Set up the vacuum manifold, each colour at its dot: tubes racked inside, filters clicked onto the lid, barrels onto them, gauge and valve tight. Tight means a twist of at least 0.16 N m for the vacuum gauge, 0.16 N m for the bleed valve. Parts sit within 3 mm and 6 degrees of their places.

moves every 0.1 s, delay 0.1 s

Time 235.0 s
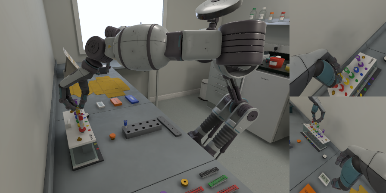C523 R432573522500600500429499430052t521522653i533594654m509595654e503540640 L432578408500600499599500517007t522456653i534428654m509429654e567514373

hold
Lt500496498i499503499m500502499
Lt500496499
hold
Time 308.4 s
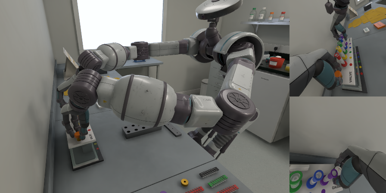C523 R408597443499600500400499508032t521531653i534584655m509583654e492544543 L439597386498600501582502443020t522462653i534422655m508421654e569565371

Lt500486496
hold
hold
L499500501
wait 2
Rt501508498i499497499m500496499 Lt500491498i499505498m500503499
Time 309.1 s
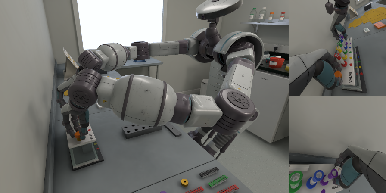C523 R408597443498600500400498508032t521531653i534584655m509583655e492544543 L439597386499600501582501443021t522463653i534422655m508421654e569565371

Rt500501500i500499500m500499500 Lt500499500i500501500m500501500
Rt500499500i500501500m500501500 Lt500501500i500499500m500499500
hold
Rt500499500i500501500m500501500 L500500501t500500499i500499500m500498500
R500501500i500501500m500501500 Li500498500
Rt500496500i500505500m500504500 Lt500503500i500495500m500496500
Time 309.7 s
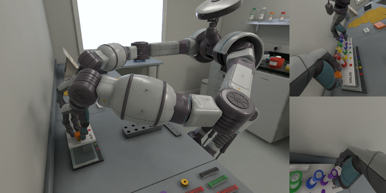C523 R408597444499600500400499508036t521529653i534585655m509585655e492544542 L439597387499600501582501443025t521466653i534421655m508420654e568565372

Rt500495500m500506500 Lt500505500i500493500m500495500
Rt501496500 Lt500505500m500497500
Rt501499500 Lt500502500i500498499m501498500
R501500500500494500500 L500500500500494500500
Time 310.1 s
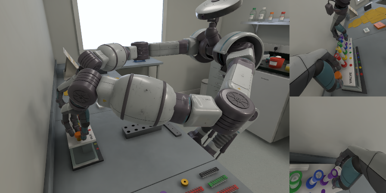C523 R408597444499600500400499508045t521525653i534590655m509590655e492544542 L439597387499600501582501443035t521470653i534414655m508415654e569565372

R500500500500479500500t500501500 L500500500500479500500
R500500501500466500500e491504534 L500500501500466500500
R500499503499461500500e491501536 L501499502500461500500
R500498502499461499500 L501499502500461501500
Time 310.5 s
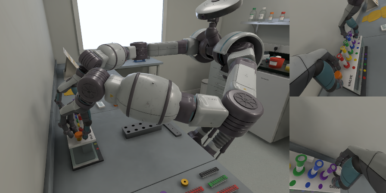C523 R408597443498600501403499475045t521526653i534590655m509591655e490546550 L439597387499600501597501474035t521470653i534415654m509415654e573564369

R499500502499462499500e496507520 L500500500499462501500
R499501500499463499500 L500502500499463500500
R497499500498464499500 L499501500500464500500
R498500500498465499500e502508494 L499500501500465500500
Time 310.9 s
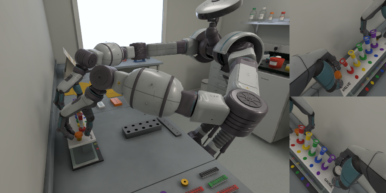C523 R408597444499600500431499428044t521526653i534590655m509591655e488548558 L439597387499600500596501529035t521470653i534415654m509415654e576563368

R499500501499468500500 L500500501499467500500
R499498500499472500500 L500500500498471499500
R499499500500474499500 L500499500499474499500
R500501499500475499500e508490464 L500500500499475499500
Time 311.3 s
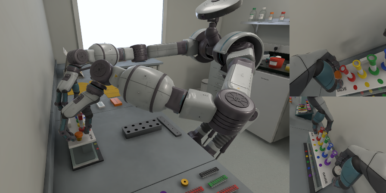C523 R408597444499600498469498405044t521526653i534590655m509591655e490551553 L439597387499600499573501568035t521470653i534415654m509415654e569565371

R500501499500476500500 L500500500499476499500
R499499500500484501500 L500500500499483499500
R500499500500493500500e506490481
L500500501
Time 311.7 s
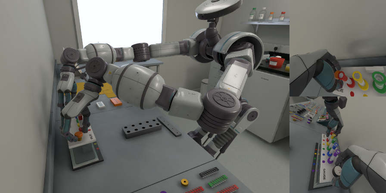C523 R408597444500600498497498400044t521526653i534590655m509591655e494547539 L439596387499600499551501586035t521470653i534415654m509415654e562566376

hold
Rt500501500i500498500m500499500 Lt500499500
Rt500504500i500495500m500495500 Lt500495500i500503500m500504500
Rt500505500i500494500
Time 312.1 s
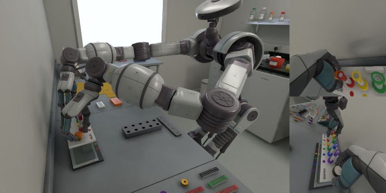C523 R408597444500600498497498400043t521526653i534589655m509590655e494545537 L439596387500600499551501586034t521469653i534415654m509415654e561566376

Ri500494500m500495500 Lt500496500i500504500m500504500
Rt500504500i500499500m500495500 Lt500497500i500504500m500501500
Rt500499500m500495500 Lt500497500m500499500
Rm500498500 Lt500497500i500504500
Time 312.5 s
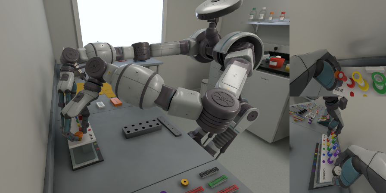C523 R408597444500600498497498400035t521530653i534586655m509584655e494545537 L439596387500600499551501586025t522464653i534419654m509418654e561566376

Rt500505499i499495499m500498499 Lt500496500i500499500
Rt501510498i499493498m500496498 Lt500498500i499501500m500502500
Lt500495498i499502499m500504499
R500500501501501500500t501509498i499493499m500495498 Li499503499
R500499501501508500500t501510498 L500501500500508500500t501495498i500504499
R500500501500518500500m500495498 L501500500500518500500t501493498m499503499
